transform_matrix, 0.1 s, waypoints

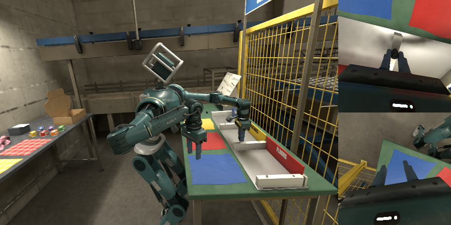R 299 -373 156, -1 0 -100, -75 66 1, 46. L 519 -25 75, 0 1 -100, -28 96 1, 19. Base. Camera 419 -1027 559, -30 90 -30, 95 30 -7
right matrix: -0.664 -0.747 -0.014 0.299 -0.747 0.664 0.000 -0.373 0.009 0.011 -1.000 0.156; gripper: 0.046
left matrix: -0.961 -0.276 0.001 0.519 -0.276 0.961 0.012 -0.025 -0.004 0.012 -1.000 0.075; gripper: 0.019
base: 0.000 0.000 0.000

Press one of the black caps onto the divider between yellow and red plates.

right matrix: -0.665 -0.747 -0.014 0.299 -0.747 0.665 0.000 -0.373 0.009 0.011 -1.000 0.156
left matrix: -0.961 -0.275 -0.002 0.519 -0.275 0.961 0.005 -0.025 0.001 0.005 -1.000 0.072; gripper: 0.001
base: 0.000 0.001 0.001
